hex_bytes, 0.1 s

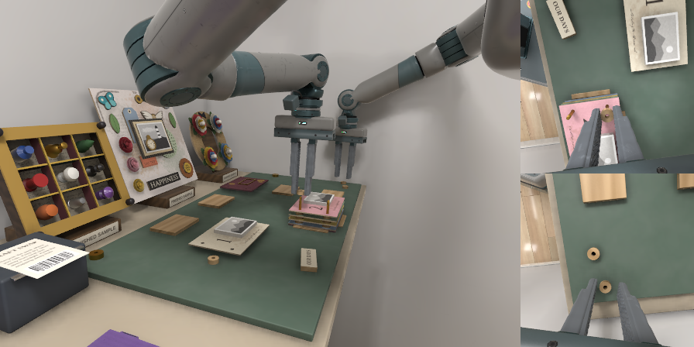R 303 247 1121, -1 100 0, -81 0 58, 32. L 100 195 717, 0 100 0, -94 0 35, 19. Base. Camera 295, 1 22 98, 100 -3 0

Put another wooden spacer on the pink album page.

800800800800800800BFF8027FF814800800800E5F800800800
